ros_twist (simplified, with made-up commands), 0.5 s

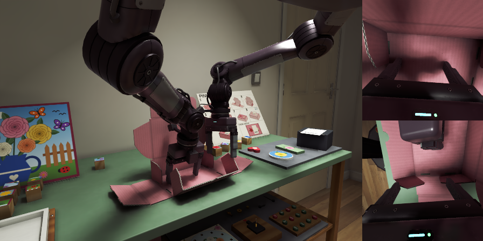R 461 -128 81, -14 10 -98, 99 7 -13, 107. L 494 11 17, 27 1 -96, 3 -100 0, 96. Base. Camera -93 346 323, 85 -49 -17, -50 -86 -3

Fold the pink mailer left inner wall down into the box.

right_twist: {linear: {x: 0.021, y: 0.000, z: -0.011}, angular: {x: 0.00, y: 0.06, z: -0.01}}
right_gripper: {position: 0.061}
left_twist: {linear: {x: 0.006, y: -0.001, z: 0.081}, angular: {x: 0.00, y: 0.00, z: 0.01}}
left_gripper: {position: 0.075}
cmd_vel: {linear: {x: 0.001, y: 0.000}, angular: {z: 0.001}}
